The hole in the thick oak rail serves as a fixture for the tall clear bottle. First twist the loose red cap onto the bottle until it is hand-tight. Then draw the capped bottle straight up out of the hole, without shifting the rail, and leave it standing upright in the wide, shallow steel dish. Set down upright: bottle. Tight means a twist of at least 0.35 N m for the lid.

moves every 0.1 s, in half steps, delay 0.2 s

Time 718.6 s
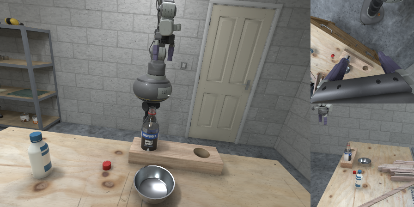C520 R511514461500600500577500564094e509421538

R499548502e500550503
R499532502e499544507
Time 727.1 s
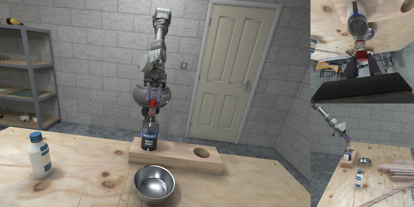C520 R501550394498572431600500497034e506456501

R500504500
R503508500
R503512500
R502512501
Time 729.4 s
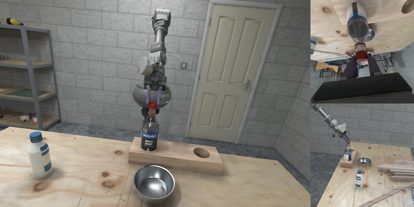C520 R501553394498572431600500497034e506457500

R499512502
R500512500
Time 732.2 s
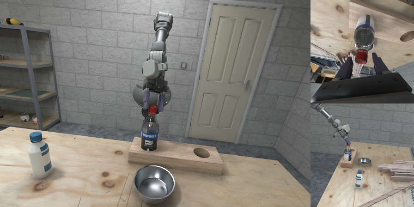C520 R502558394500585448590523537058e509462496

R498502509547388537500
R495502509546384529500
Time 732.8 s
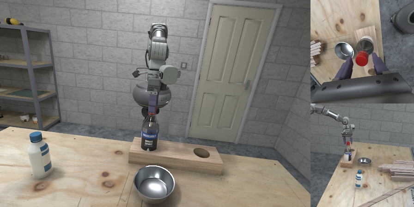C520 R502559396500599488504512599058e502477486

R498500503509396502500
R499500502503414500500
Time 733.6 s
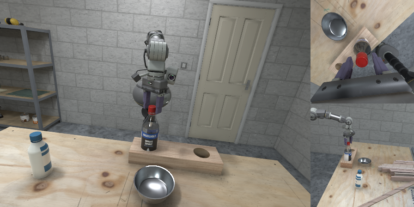C520 R501559396500600500425500566058e499490480

R500500500500500500466
hold
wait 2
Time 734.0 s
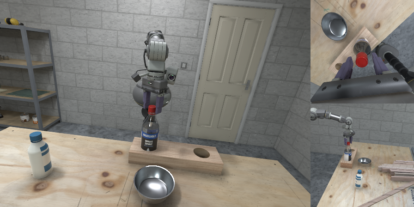C520 R501559396500600500425500566058e499490480

hold
hold
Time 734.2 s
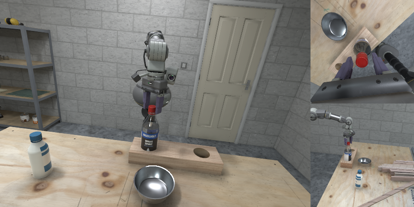C520 R501560396500600500425500566052e499490480

R499498502500512500500
R499498502500536500500
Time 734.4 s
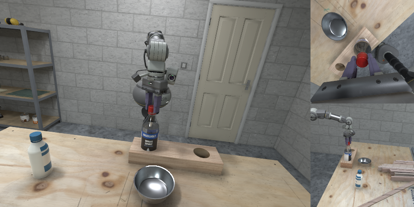C520 R501560396500600500425500566034e499490480

R499498502500568500500
R499498502500600500500
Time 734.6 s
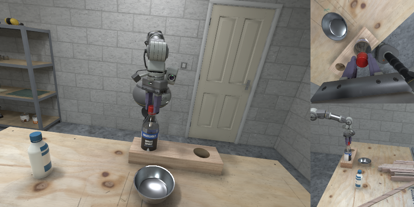C520 R501560396500600500426500567033e499490480

R499500502500622500500
R499500502500634500500
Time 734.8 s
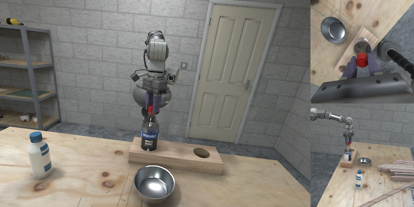C520 R501560396500600500433500575033e500490480

R499500502500638500500
R499500502500638500500
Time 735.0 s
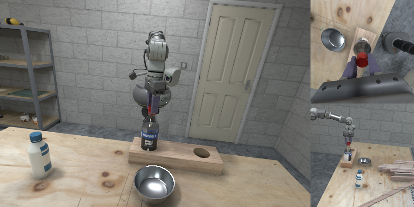C520 R501560396500600500460500591033e501490480

R499500502500638500500
R499500502500638500500
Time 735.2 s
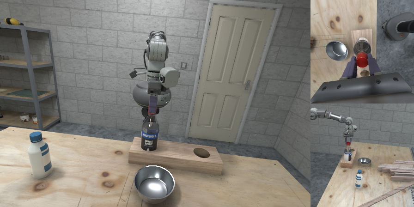C520 R501560396500600500499500600033e502490480

R500500500500638500500
R500500500500638500500
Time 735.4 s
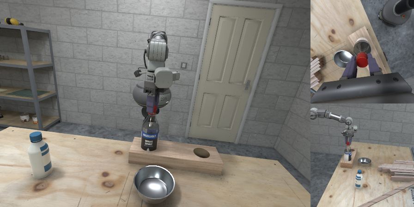C520 R501560396500600500549500587033e503489480

R500498500500638500500
R499500502501638498500
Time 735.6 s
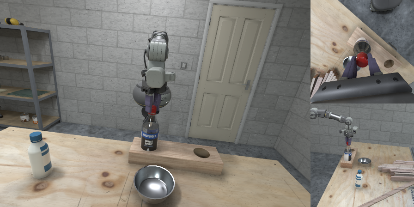C520 R501560396500600500580500560033e504489480

R499500502501638498500
R497498500500638500500
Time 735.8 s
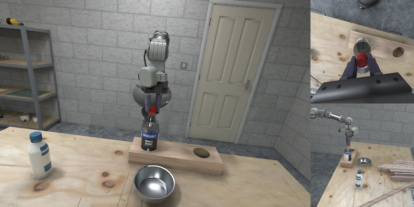C520 R501560396500600500597500523033e506489480

R497498500500638500500
R497498500500638500500
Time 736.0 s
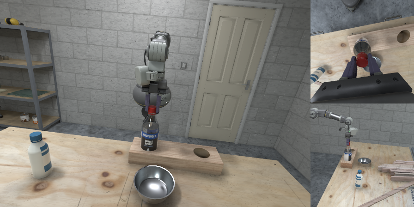C520 R501560396500600500598500482033e507490480

R497498500500638500500
R497498500500638500500
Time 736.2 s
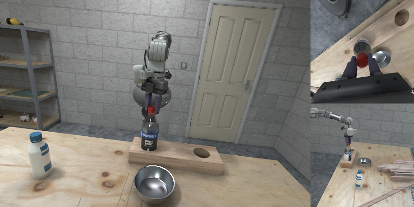C520 R501560396500600500583500444033e508490480

R497498500500638500500
R497498500498638499500
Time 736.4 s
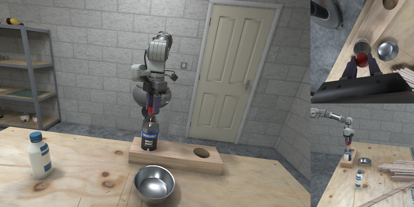C520 R501560396500600500553500415033e509490480

R497498500498634499500
R497498500500622500500
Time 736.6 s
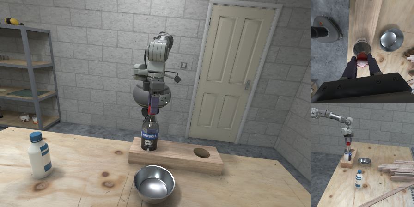C520 R501560396500600500514500401033e511491480

R497498500500604500500
R497498500498584499500
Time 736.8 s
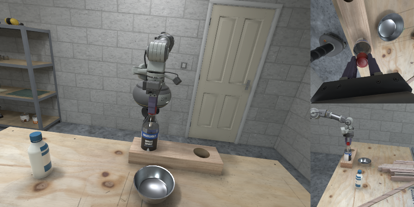C520 R501560396500600500483500401033e512491480

R497498500498562499500
R500498500498538499500
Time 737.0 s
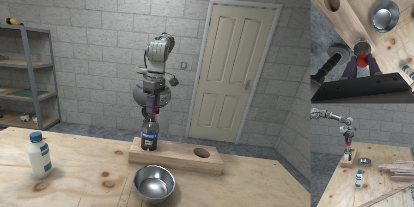C520 R501560396500600501444500417034e512492479

hold
hold
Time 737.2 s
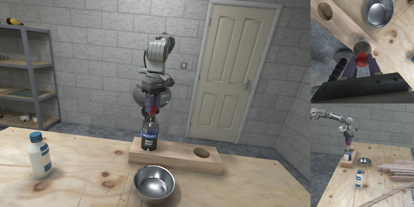C520 R501560396500600500429500430034e513492479

hold
R500498500500504500528
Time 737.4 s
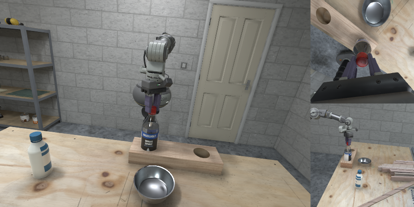C520 R501560396500600500425500434034e513492479

hold
hold
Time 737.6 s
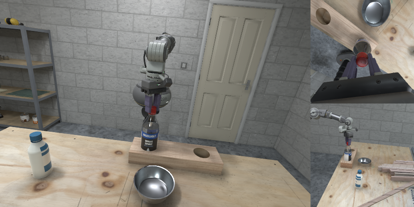C520 R501560396500600500425500434034e513492479

hold
R500500500500500500532
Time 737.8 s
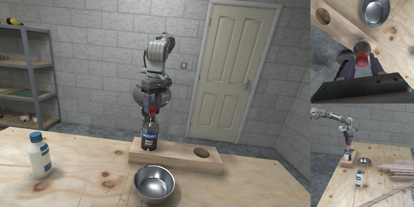C520 R501560396500600500424500435054e513492479

R500500500500482500500
R500500500499458502500
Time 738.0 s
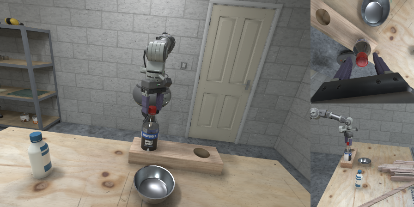C520 R501560396500600500424500436072e513492479

R500498500493428502500
R500498500485404503500
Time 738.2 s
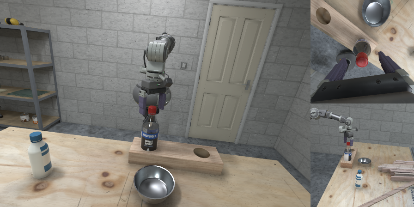C520 R501560396500600500427500431094e513492479

R500498500474388507500e518424532
R500498500466378514500
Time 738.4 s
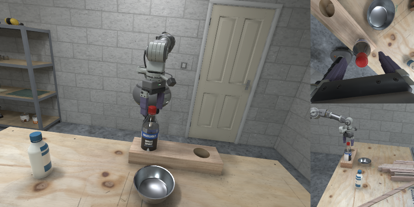C520 R501560396500600498445498417094e513491480

R501498498460376522500
R501496498455376528500
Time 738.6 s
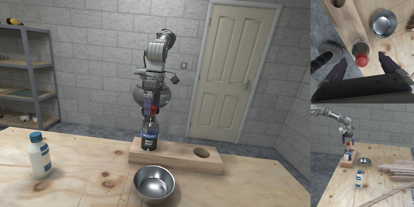C520 R501560396501599490476490403094e514485482

R498496499452378539500
R498496499449382546500
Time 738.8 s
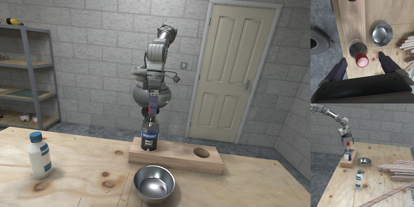C520 R501560395501597478514478403094e515477486

R500496503445388554500
R499496504442394561500
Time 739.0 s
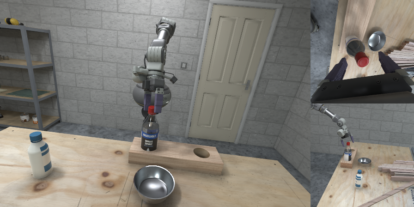C520 R501560395501593464550468419094e513470490

R498500506437404570500
R498506506431414575500
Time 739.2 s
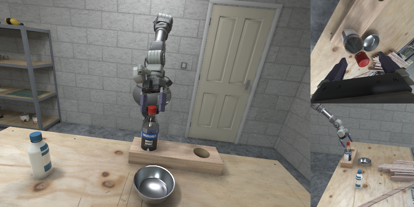C520 R501560395501586449578468446094e508464494

R504530501424438562500e460528479
R507556495420464541500e475574445
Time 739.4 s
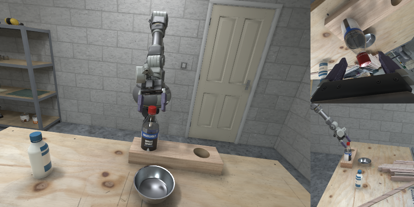C520 R500561396500575434595479477094e502461497

R507580488425484518500
R502590484438496505500
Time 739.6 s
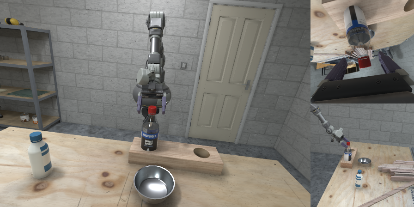C520 R501563396501559419600495498094e498461497

R498584483457500500500
R496576482
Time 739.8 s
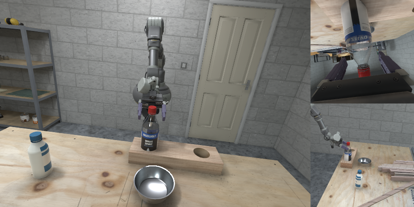C520 R502570395503540408600500503094e497470491

R500558484
R500542487
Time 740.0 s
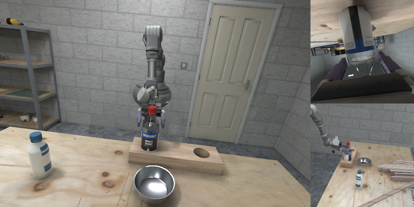C520 R501578393503529404600500503094e496481484

R499524492
hold
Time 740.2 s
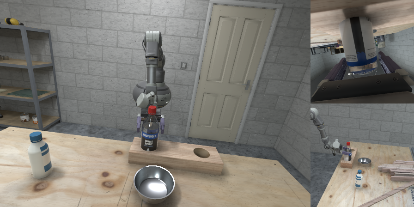C520 R501583392503527404600500503094e496488481

hold
hold
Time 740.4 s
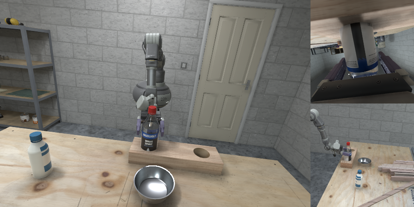C520 R501585391503526404600500503094e496491480

R500500500500500500497
hold
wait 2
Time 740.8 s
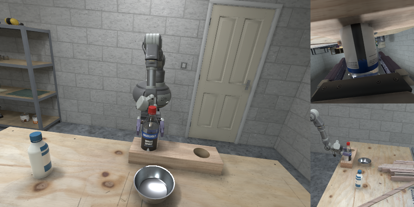C520 R501585391503527404600500503094e496491480

R500498503500500500497
hold
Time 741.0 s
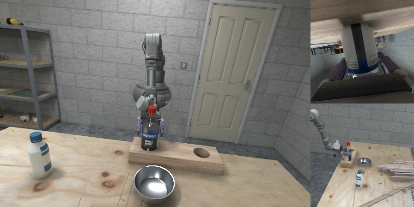C520 R501585391503527404600500503091e496491480

R500498500500500500497
hold
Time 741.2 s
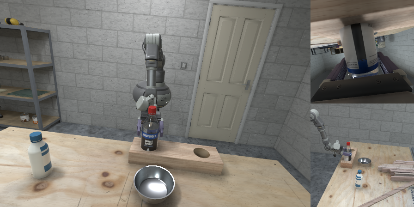C520 R501585391503527404600500503088e496491480

R500500500500500500497
hold
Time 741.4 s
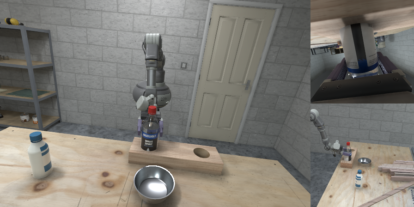C520 R501585391503527404600500503085e496491480

R499500502500500500497
hold
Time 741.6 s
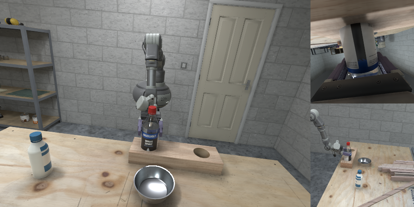C520 R501585391503527404600500503082e496491480

R500498500500500500497
hold
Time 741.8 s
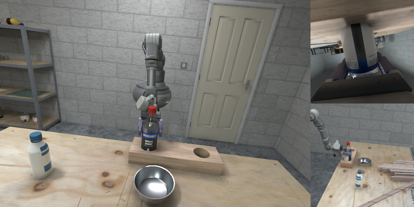C520 R501585391503527404600500503079e496491480

R500498500500500500497
hold
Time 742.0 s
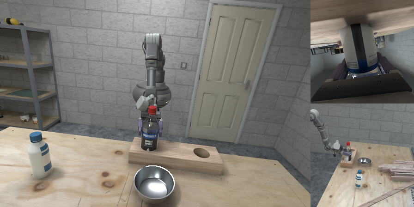C520 R501585391503527404600500503078e496491480

hold
R500498500500500500497
hold
hold
R500496500
hold
hold
R500496500500500500490
R500496500500500500490
R500496500500500500490
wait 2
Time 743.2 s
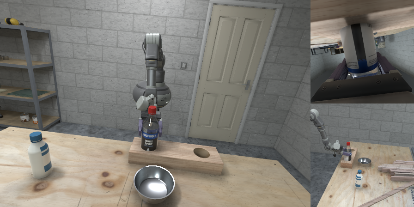C520 R501585391503527404600500503077e496491480

hold
hold
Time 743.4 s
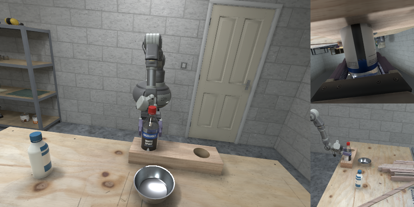C520 R501585391503527404600500503076e496491480

R500496500500500500490
hold
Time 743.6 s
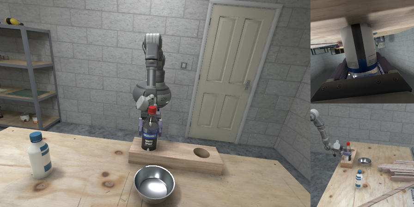C520 R501585391503527404600500503075e496491480

hold
R499492502
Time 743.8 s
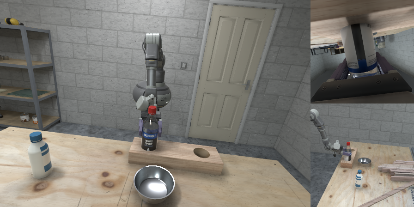C520 R501585391503527404600500503074e496491480

R499486502500500500490
R499480502
